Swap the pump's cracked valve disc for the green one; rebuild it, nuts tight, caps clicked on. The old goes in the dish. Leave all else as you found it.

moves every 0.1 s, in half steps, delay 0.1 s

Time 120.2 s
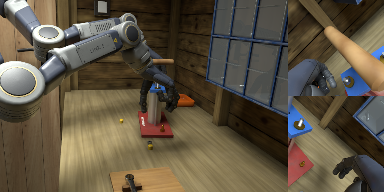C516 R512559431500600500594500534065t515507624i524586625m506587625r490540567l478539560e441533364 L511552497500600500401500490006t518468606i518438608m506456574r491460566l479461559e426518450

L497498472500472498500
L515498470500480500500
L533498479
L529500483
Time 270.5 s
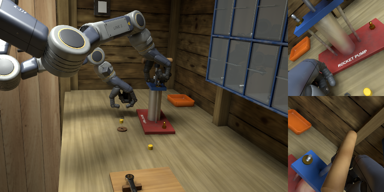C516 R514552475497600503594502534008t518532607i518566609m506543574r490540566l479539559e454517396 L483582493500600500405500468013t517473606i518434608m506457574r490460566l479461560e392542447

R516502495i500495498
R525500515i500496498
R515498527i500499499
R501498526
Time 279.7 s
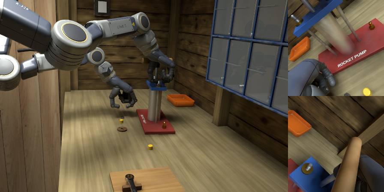C516 R516553480497600502594502534006t518532606i518562608m506543574r490540566l479539559e454514402 L483582493500600500405500468013t517473606i518434608m506457574r490460566l479461560e392542447

R471498471e499518464
R487498474
R503500474
R511502468
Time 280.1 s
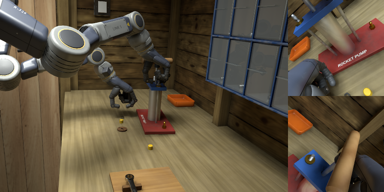C516 R513552477497600503594502535007t518532606i518565609m506543574r490540566l479539559e454517396 L483582493500600500405500468013t517473606i518434608m506457574r490460566l479461560e392542447

R519502473i499497499
R530502489i499495498
R523498515i500496499
R507498526i500499500
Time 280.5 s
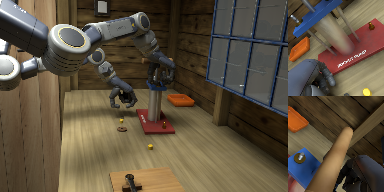C516 R518553474496600502594503533008t517529607i518561607m506543574r490540566l479539559e455515398 L483582492500600500405500469013t517473606i518434608m506457574r490460566l479461560e392542447

R497498528t501503499
R495500530t502504498i500501500
R487502518t503505497
R474502493
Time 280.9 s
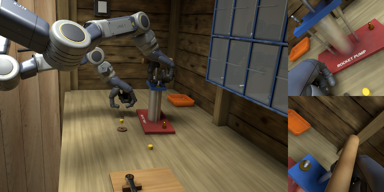C516 R516553479496600502594503534006t517532607i518562608m506543574r490540566l479539559e454514401 L483582493500600500405500468013t517473606i518434608m506457574r490460566l479461560e392542447

R473498477t500501499
R485496473t500499500
R499496476t500499501
R507500470t500499501
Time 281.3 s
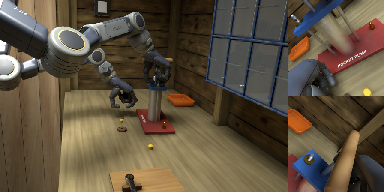C516 R514552476497600503594502534008t518532606i518567609m506543574r490540566l479539559e454517396 L483582493500600500405500468013t517473606i518434608m506457574r490460566l479461560e392542447

R515502479i500495498
R524502505i500495498e507478516
R523498523i500497499
R507498526i500499500
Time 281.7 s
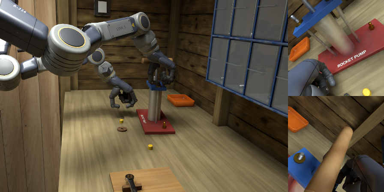C516 R518553475496600502594503533009t516529608i518561607m506543574r490540566l479539559e455514398 L483582492500600500405500468013t517473606i518434608m506457574r490460566l479461560e392542447

R497498526i500501501
R495500530t503504497
R489502516t503505497
R474500491
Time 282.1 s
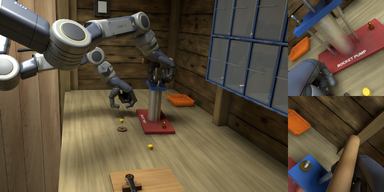C516 R517553479496600502594503534006t518532606i518562608m506543574r490540566l479539559e454514401 L483582493500600500405500468013t517473606i518434608m506457574r490460566l479461560e392542447

R471498475t500501500
R485496473t499499501
R499498476
R507502470i500497498
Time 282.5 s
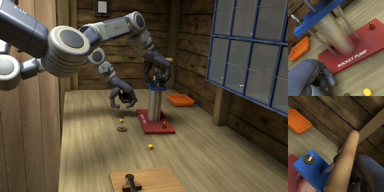C516 R514552476497600503594502534008t518532606i518566610m506543574r490540566l479539559e454517396 L483582493500600500405500468013t517473606i518434608m506457574r490460566l479461560e392542447

R515502481i500495498
R524500505i500495498
R521498523
R507498528i500499500
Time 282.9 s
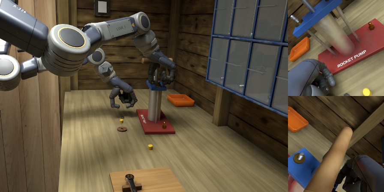C516 R518553475496600502594503533009t516529608i518561607m506543574r490540566l479539559e455515398 L483582492500600500405500468013t517473606i518434608m506457574r490460566l479461560e392542447

R497498526i500501501
R495500528t504505497
R489502516
R474500493t502505497
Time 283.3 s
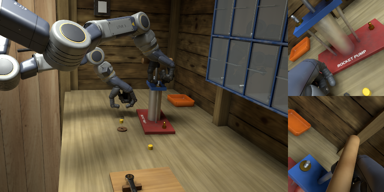C516 R517553479496600502594503534006t518532606i518562608m506543574r490540566l479539559e454514402 L483582493500600500405500468013t517473606i518434608m506457574r490460566l479461560e392542447

R471498475t500501500e499516466
R485496471t499499501
R499498474
R507502470i500497498
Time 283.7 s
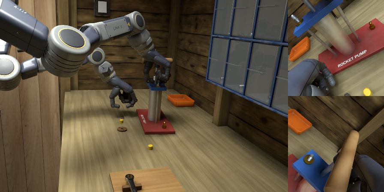C516 R514552476497600503594502534008t518532607i518567610m506543574r490540566l479539559e454517396 L483582493500600500405500468013t517473606i518434608m506457574r490460566l479461560e392542447

R511502466500492502500i500494498
R517502463500478502500i500495498
R519500471500476500500
R510498486i500501500
